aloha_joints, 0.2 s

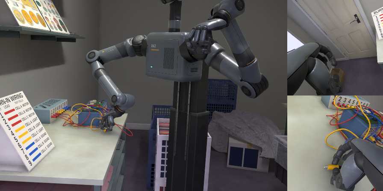R joints 49 61 -102 123 -151 94 8, 292 -261 832, 28 4 -96, 1 -100 -4, 0, tips 15 35 108, 25 54 110, 6 45 63, -14 43 57. L joints -7 56 56 136 81 -99 13, 393 440 1297, 20 -2 -98, -97 11 -20, 10, tips 18 -28 107, 26 -65 109, 6 -44 75, -13 -40 67. Torso joints 770. Base. Camera 1236 1110 1307, -66 -74 -16, -75 66 4
[-0.126, 0.985, 0.980, 2.380, 1.408, -1.725, 0.219, 0.11, 0.018, -0.028, 0.107, 0.026, -0.065, 0.109, 0.006, -0.044, 0.075, -0.013, -0.040, 0.067, 0.864, 1.065, -1.782, 2.150, -2.643, 1.642, 0.136, 0.00, 0.015, 0.035, 0.108, 0.025, 0.054, 0.110, 0.006, 0.045, 0.063, -0.014, 0.043, 0.057, 0.770, 0.000, 0.000, 0.000]

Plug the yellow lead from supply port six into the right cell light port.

[-0.125, 0.985, 0.981, 2.380, 1.409, -1.725, 0.220, 0.11, 0.017, -0.028, 0.107, 0.025, -0.065, 0.108, 0.006, -0.044, 0.074, -0.013, -0.040, 0.066, 0.852, 1.048, -1.783, 2.123, -2.653, 1.629, 0.139, 0.01, 0.018, 0.043, 0.104, 0.024, 0.045, 0.105, 0.006, 0.045, 0.063, -0.013, 0.043, 0.056, 0.770, 0.000, 0.000, 0.000]
